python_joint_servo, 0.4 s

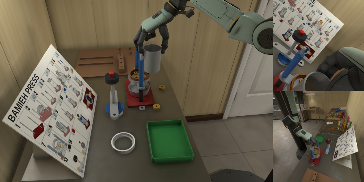R joints 41 12 96 30 -85 -52, 539 -254 998, 1 0 -100, 97 25 1, 68, tips 20 13 149, 31 100 150, 8 100 149, -13 51 68. Torso joints 833. Camera 484 564 1408, 12 -79 -61, -99 -14 -1
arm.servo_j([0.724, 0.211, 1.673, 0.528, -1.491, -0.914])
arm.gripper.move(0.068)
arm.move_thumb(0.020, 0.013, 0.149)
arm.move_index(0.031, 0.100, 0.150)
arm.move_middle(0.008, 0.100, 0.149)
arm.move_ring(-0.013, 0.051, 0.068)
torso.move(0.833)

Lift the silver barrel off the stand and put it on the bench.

arm.servo_j([0.858, 0.296, 1.502, 0.574, -1.490, -1.069])
arm.gripper.move(0.053)
arm.move_thumb(0.023, 0.048, 0.142)
arm.move_index(0.029, 0.080, 0.148)
arm.move_middle(0.008, 0.082, 0.146)
arm.move_ring(-0.013, 0.051, 0.067)
